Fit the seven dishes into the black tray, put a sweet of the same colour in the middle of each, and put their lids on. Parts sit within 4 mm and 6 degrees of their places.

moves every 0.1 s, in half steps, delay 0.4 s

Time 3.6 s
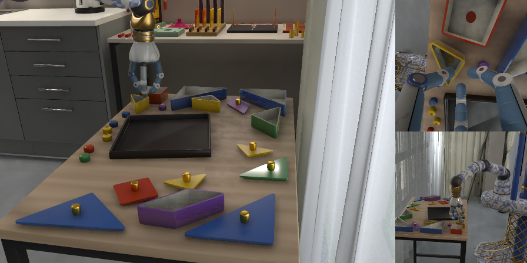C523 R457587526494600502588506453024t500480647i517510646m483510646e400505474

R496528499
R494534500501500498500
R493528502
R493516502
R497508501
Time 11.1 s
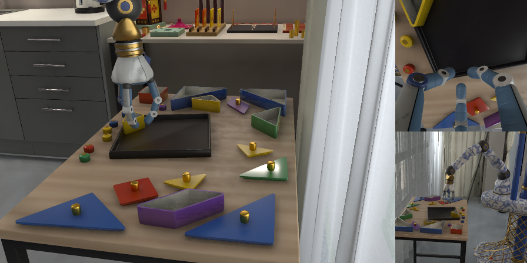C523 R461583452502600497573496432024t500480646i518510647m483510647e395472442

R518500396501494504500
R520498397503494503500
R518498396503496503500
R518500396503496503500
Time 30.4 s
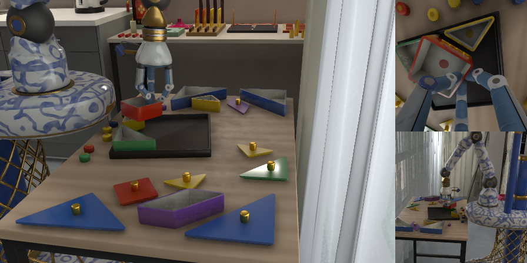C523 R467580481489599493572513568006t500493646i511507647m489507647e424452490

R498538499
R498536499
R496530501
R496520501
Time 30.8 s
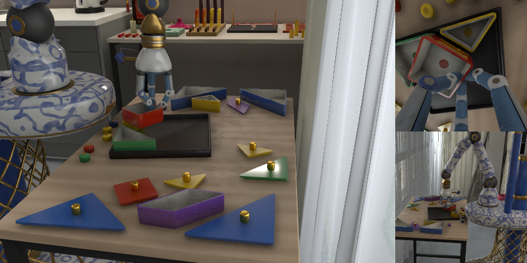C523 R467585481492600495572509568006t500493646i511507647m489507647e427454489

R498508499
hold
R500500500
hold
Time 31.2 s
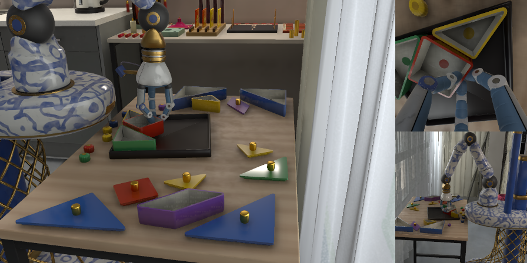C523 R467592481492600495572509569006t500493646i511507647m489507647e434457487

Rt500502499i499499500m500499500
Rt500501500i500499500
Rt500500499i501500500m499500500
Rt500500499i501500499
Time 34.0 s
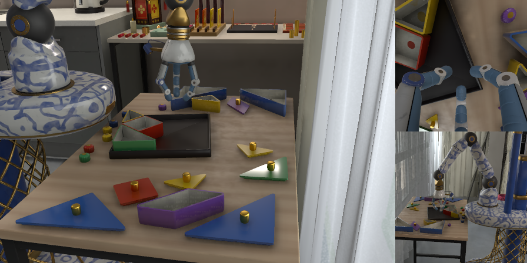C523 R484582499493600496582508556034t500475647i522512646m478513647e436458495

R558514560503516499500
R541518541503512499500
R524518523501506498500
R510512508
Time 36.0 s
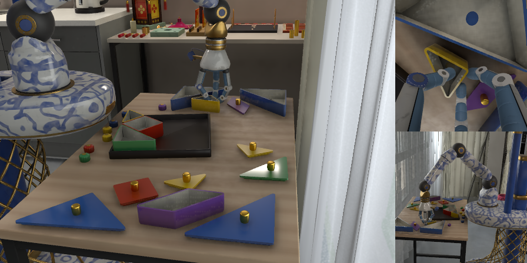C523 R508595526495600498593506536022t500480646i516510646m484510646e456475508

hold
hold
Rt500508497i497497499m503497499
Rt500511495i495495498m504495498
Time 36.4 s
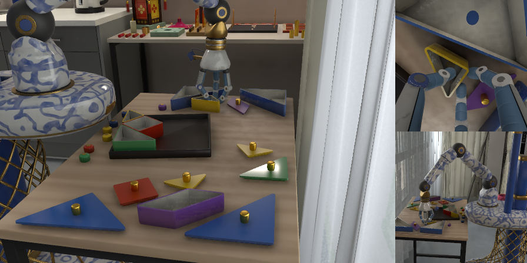C523 R508595525495600498593506536017t500484647i515509647m485509647e456475508

Rt500514493i494493497m506493497
Rt500515492i493491496m506491496
Rt500515491i492488495m507489495
Ri492486494m508487494
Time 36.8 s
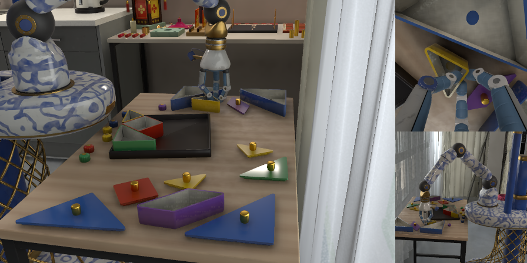C523 R508595525495600498593505536008t500493646i512508647m489508647e456475508

hold
hold
R498486499
R497468497
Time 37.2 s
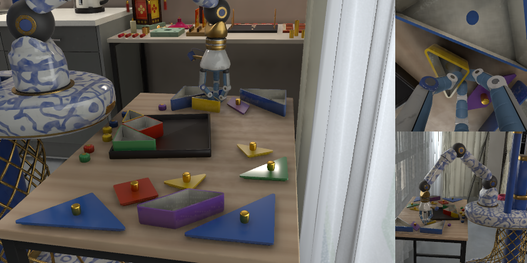C523 R508595525495600498593505536006t500494646i511508648m489508648e456475508

R492446487500498500500
R486430474500494500500
R473432449500490500500
R460446425500486500500
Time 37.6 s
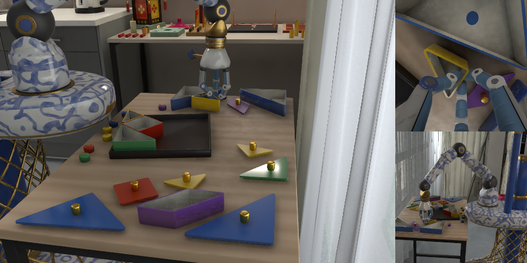C523 R508593525495600498593505536005t500494646i511507648m489507647e455474508

R450468409499482502500
R448488404499480502500
R447498400499480502500
R445498399499480502500
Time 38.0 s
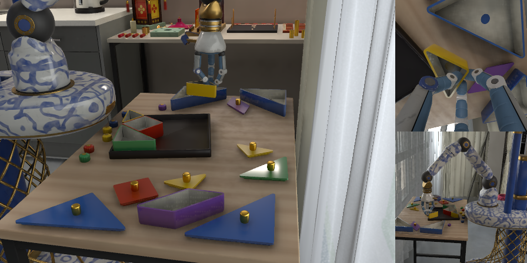C523 R503580517496600498591505541005t500494646i511507648m489507647e447466503

R446500402499480502500
R448502404499482502500
R451502408497482501500
R456504418498484499500
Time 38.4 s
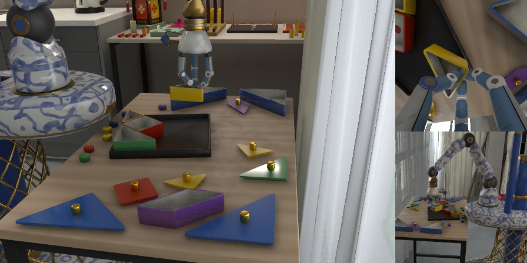C523 R492577496496600498584505554005t500494646i511507648m489507647e437459494

R468508439500488500500
R479508461499492502500
R489506482
hold
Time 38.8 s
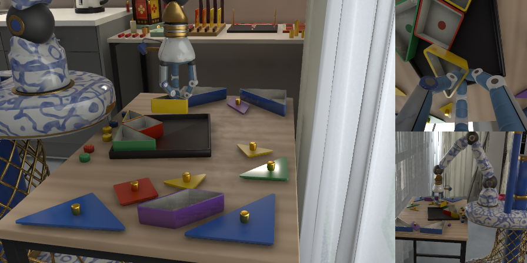C523 R482577476496600497576505565005t500494646i511507648m489507647e430455487

hold
hold
R500510500504502495500
R501524498509502492500
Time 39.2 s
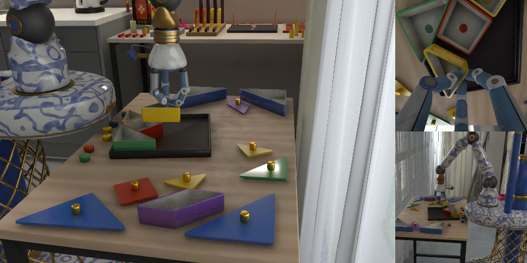C523 R478579469496600497572505569005t500494646i511507648m489507647e428455483

R501534498506502494500
R502540501503502497500
R499542502
R500540500
R499530502
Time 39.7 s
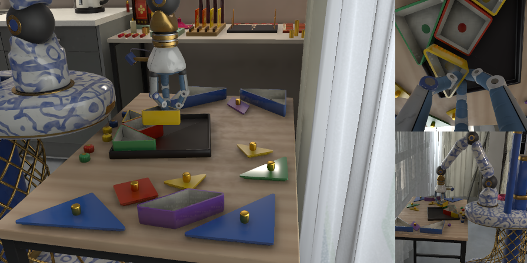C523 R478582469498600500573501568005t500494646i511507648m489507647e429456481

R497522501
R497510501
hold
R500500500
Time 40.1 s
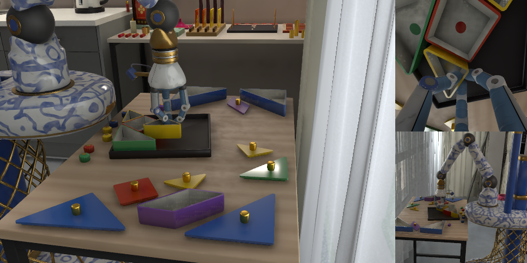C523 R478589469500600502574499567005t500494646i511507648m489507647e434460478

hold
Rt500502499i500499499m500499499
Rt500501500i500499500m500499500
Rt500500499i501500500m499500500
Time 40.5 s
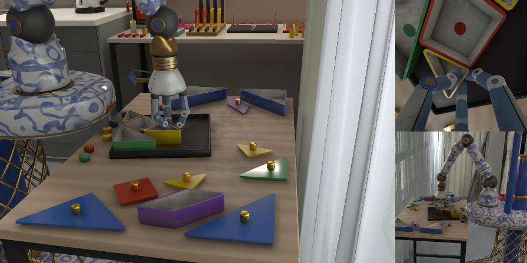C523 R478593469500600502574499567005t500494646i511507648m489507647e436461477

Rt500499500i501500500m499500500
R500502500i502500500m498500500
Rt500498500i502501500m498501500
Rt500493500i505502500m495502500
Rt500488499i508503499m491503499
Rt500491500i505502499m494502499
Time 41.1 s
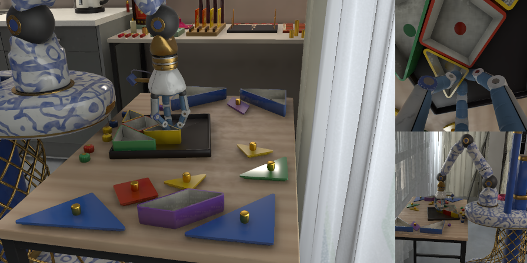C523 R478593469500600502574499567009t500492647i512508648m489509648e436461477

Ri502500499m498500499
Rm501499500
R502500501i499499500
R504496501
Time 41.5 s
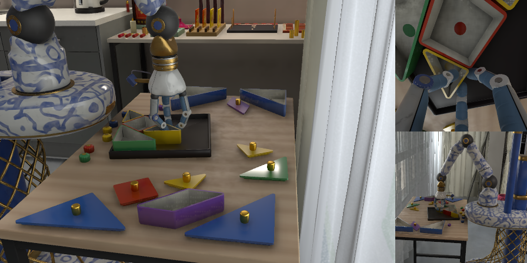C523 R478593469500600502574499567019t500485646i516510648m484510647e436461477

R501484503
R500470500
R500456487500508500500
R504450470500518500500
R505464453500528500500
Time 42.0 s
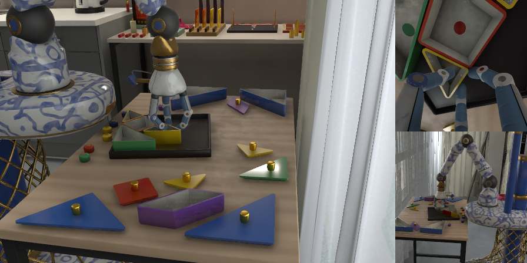C523 R478593469500600502574499567024t500480647i518510647m482510647e436461478

R509480442499534502500
R509492436499538502500
R509496436497538501500
R507498435497538501500
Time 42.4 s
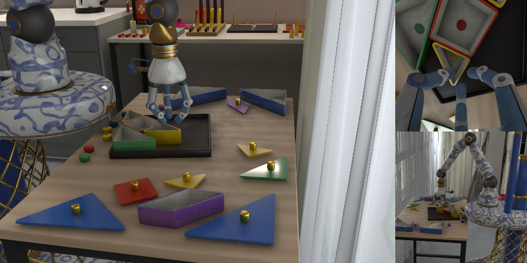C523 R478585467500600502578499563024t500480647i517510647m483510647e431457479

R507498435497538501500
R506500437499538502500
R508500437499538502500
R509500436499538504500
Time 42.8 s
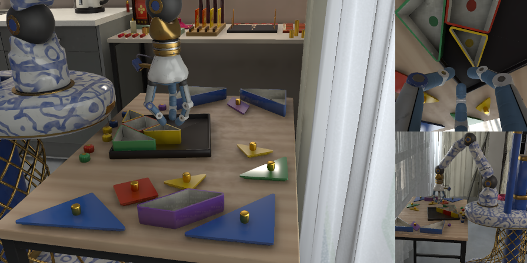C523 R480582453499600501592500539024t500480647i517510647m483510647e431459476

R509500436497538503500
R509500436497538501500
R507500435499538502500
R506500437499538502500
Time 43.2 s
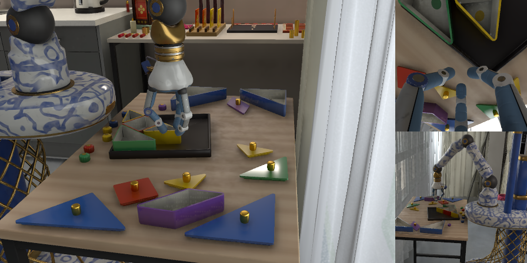C523 R482582440498600501599502512024t500480647i517510647m483510647e435462471

R508500437499538502500
R509500436499538502500
R509500436500538500500
R507498435500538500500
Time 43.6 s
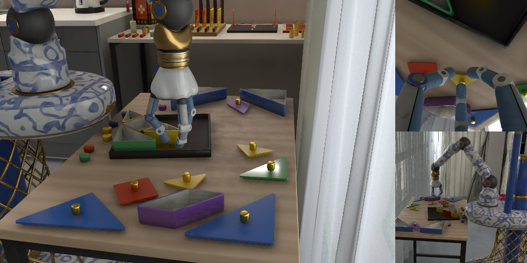C523 R484582426496600501598504483024t500480647i517510647m483510647e439467466

R506498437499538502500
R508500437499538502500
R508502437499536502500
R507504435499538502500
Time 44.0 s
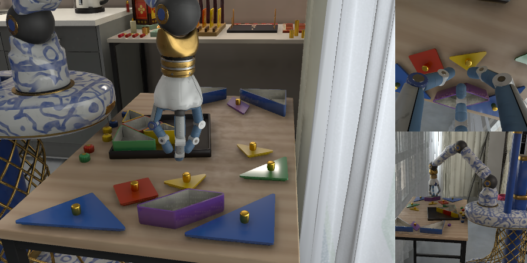C523 R486582412495600503590506456024t500480647i517510647m483510647e443474459

R508506437502538501500
R508508439502534501500
R508512446500530500500
R504518463500522500500
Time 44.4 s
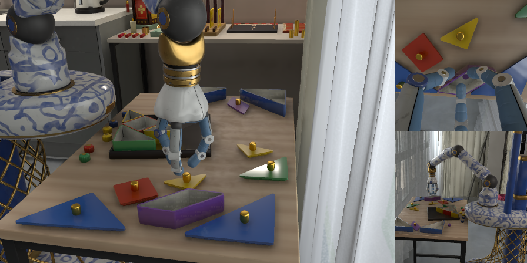C523 R488582398494600505573508432024t500480647i517510647m483510647e446483452

R503518478500514500500
R499512489
R499504496498502499500
R500500500
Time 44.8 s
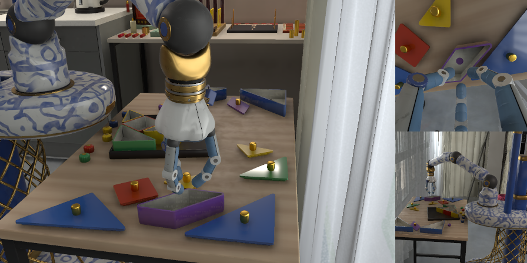C523 R490584385494600508553510416024t500480647i517510647m483510647e448497443

hold
R502500501
R504510499
R504520499501500498500
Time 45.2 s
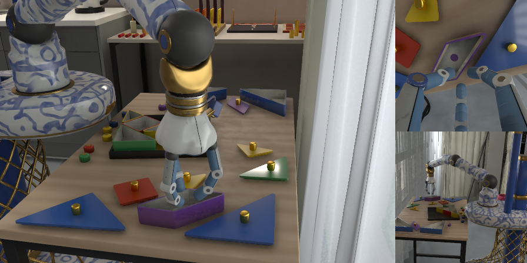C523 R490587382495600508548509413024t500480647i517510647m483510647e448502441

R504530499
R504534501
R501530503
R498522506
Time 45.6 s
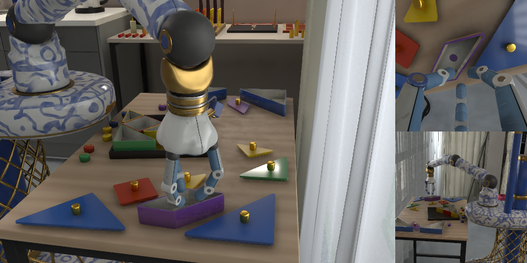C523 R491587382495600508548509413024t500480647i517510647m483510647e449502441

R498510506
hold
hold
hold
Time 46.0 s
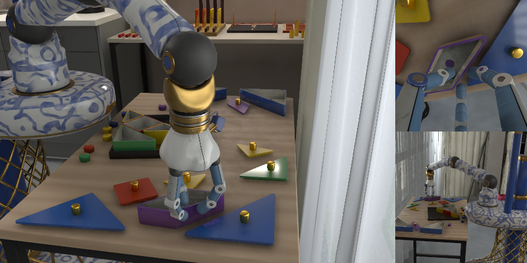C523 R492594382495600508548509413024t500480647i517510647m483510647e449506440

Rt500516498i493496500m507496500
hold
hold
Rt500507498i496497499m504497499
Rt500509496i494495498m506495498
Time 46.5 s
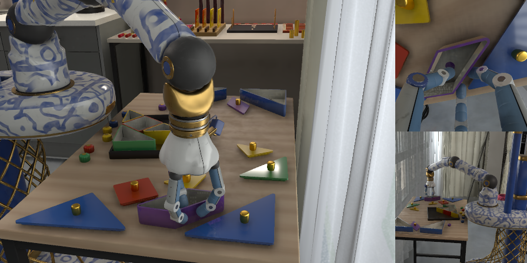C523 R491596383495600508548509413024t500480647i517510647m483510647e450505440

Rt500512495i492493497m508493497
Rt500514493i490492495m510491496
Rt500515491i489490493m511489494
Rt500515490i488488491m512487492
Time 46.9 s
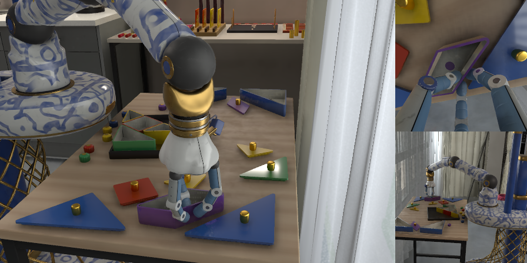C523 R491595383495600508548509413009t500492646i513508648m487508648e450505440

Rt500516489i489487491m511487491
hold
hold
R500486500
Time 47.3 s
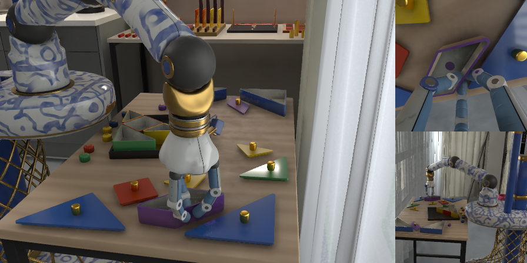C523 R491595383495600508548509413006t500494646i511508648m489508648e450505440

R500470500
R499452504
R497438514500502500500
R493438540500510500500
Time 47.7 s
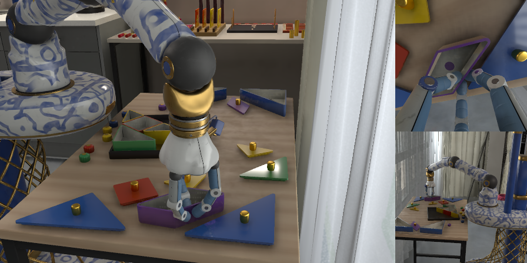C523 R491595383495600508548509413005t500494646i510507647m490507647e450505440

R489448570502518501500
R487466589502522501500
R487484597499522502500
R485494601499522502500
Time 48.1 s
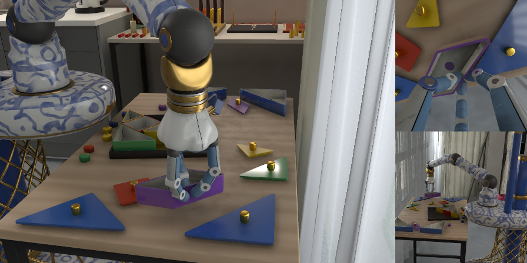C523 R491585385496600507546509412005t500494646i510507647m490507647e448499443

R485496601502524501500
R483498600502524501500
R486500599501524503500
R485500601501524503500
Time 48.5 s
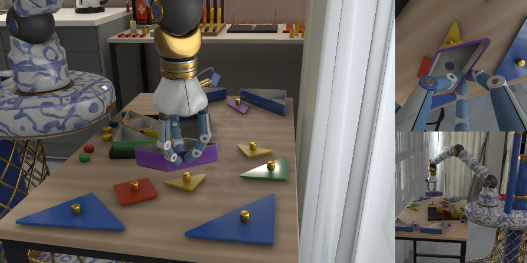C523 R488579404497600508532508406005t500494646i510507647m490507647e446481455

R487500597502524501500
R487502590502522501500
R488504580501518503500
R492506556501512503500
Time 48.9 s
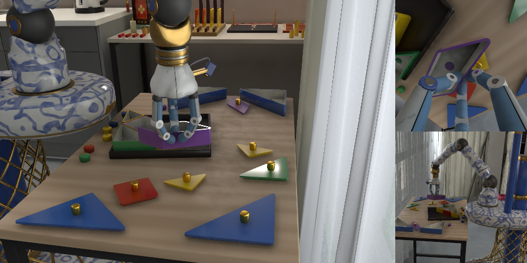C523 R484579426498600508514508401005t500494646i510507647m490507647e443469469

R495508534500508500500
R497506516
R501500504502502501500
R500498500502500501500
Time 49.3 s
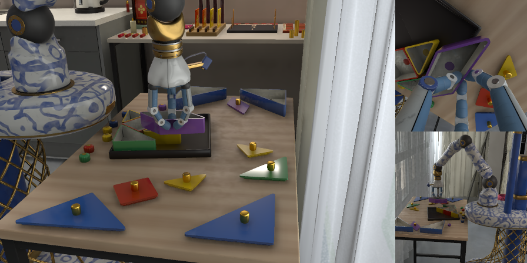C523 R481580444498600508499508400005t500494646i510507647m490507647e439462480

hold
R500500500
R502512501497500501500
R503526499496500501500
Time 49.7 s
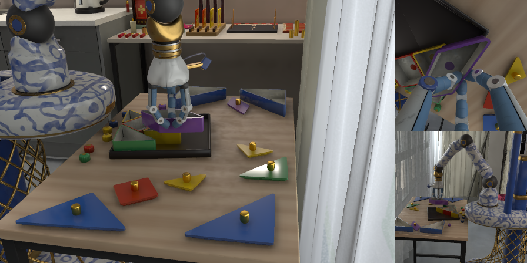C523 R481581447499600508496508400005t500494646i510507647m490507647e439461482

R500534500
R500538500
R499538502
R497534501
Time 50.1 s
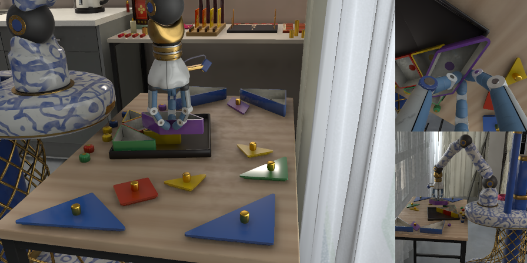C523 R481582447498600507496507400005t500494646i510507647m490507647e439462482

R496528501
R498518499
R500508500
hold
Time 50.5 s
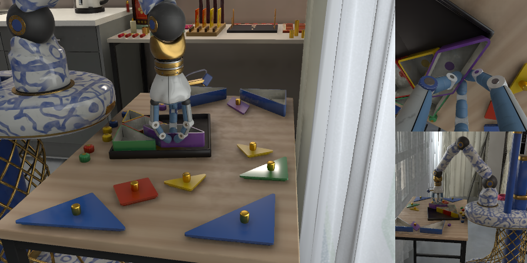C523 R481591447498600507497506400005t500494646i510507647m490507647e444465480

hold
R500502500t500501500i500499500m500499500
Rt500499500i499500500m501500500
Ri501500500m499500500
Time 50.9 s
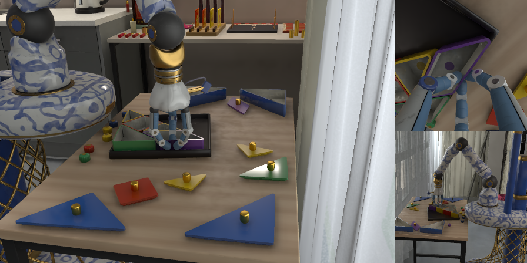C523 R480594447498600506496506400005t500494646i510507647m490507647e446467479

Rt500499499i501500499m499500499
Rt500499499i502501499m498501499
Rt500498500i503501500m497501500
Rt500489500i509504500m492503500
Rt500487501m492503500
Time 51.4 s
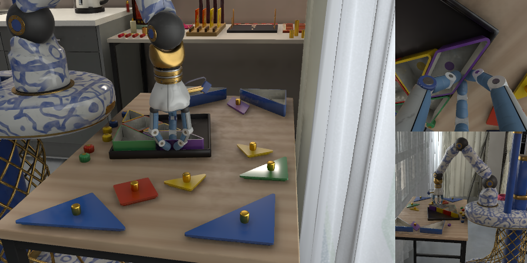C523 R480594447498600506496506400008t500491646i511508647m489508647e445467479

Rt500491501i505502500m495501500
Ri501500500
hold
R499500497
R499492497i500499500
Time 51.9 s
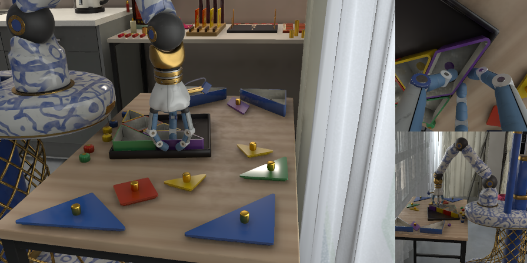C523 R480594447498600506496506400023t500482646i517511646m483511647e446467478

R501478498
R506460506500502500500
R515446518500506500500
R531450540500514500500
R552470564502524501500
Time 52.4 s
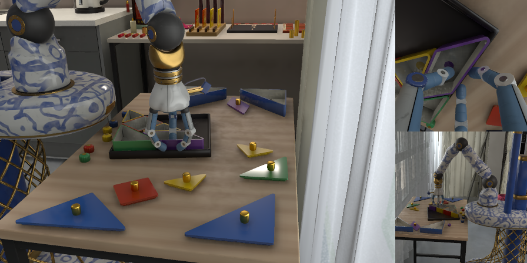C523 R480594447498600506496506400027t500479647i518511646m481511647e445467478

R564486579502530501500
R569496584503530499500
R566498586503530499500e525514551
R569500584503530499500
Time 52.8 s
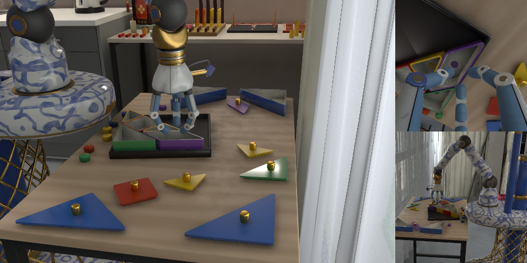C523 R484584451499600506491506401027t500479647i519511646m481511647e441463484

R569500584503530497500
R567500584503532497500
R567500584503532497500
R569500584503530497500
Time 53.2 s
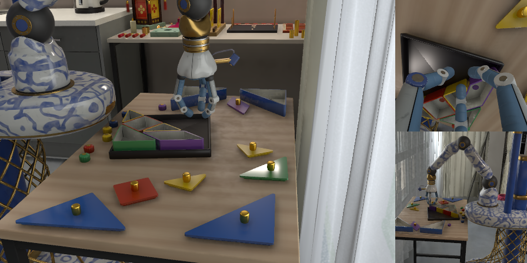C523 R498582469500600508469507405027t500479647i519511646m481511647e446465494

R567500584503530497500
R567500584501530496500
R567500584501530498500
R567500584501532496500
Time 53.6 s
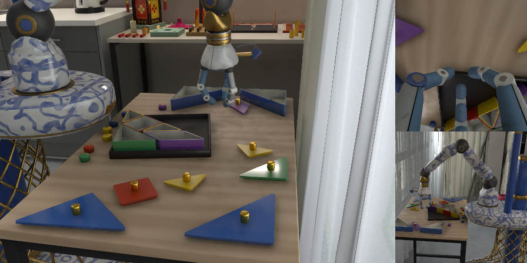C523 R513582487504600509448509415027t500479647i519511646m481511647e451469505

R564506580503530497500
R560510573503526497500
R548516558501522498500
R530520537501514498500
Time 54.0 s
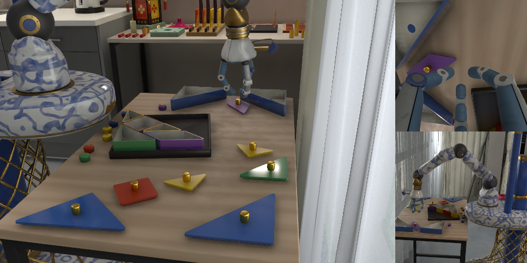C523 R527582505506599508431510429027t500479647i519511646m481511647e456476515

R513516517501506496500
R505508504
hold
R500500500500500500500
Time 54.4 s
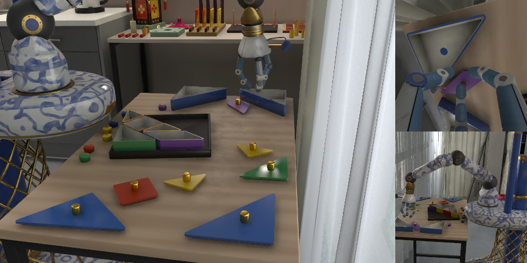C523 R540585521509599508418512444027t500479647i519511646m481511647e461487523

hold
hold
R501508496
R502520494501502498500
